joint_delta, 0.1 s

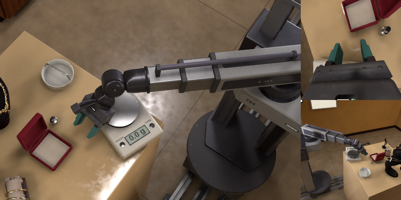R joints 47 78 78 29 -59 134, 549 -423 73, 65 -10 -75, -15 -99 -1, 50. Torso joints 690. Camera 963 -27 1527, -38 -18 -91, -56 82 7

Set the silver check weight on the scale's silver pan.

R530523523532471432500
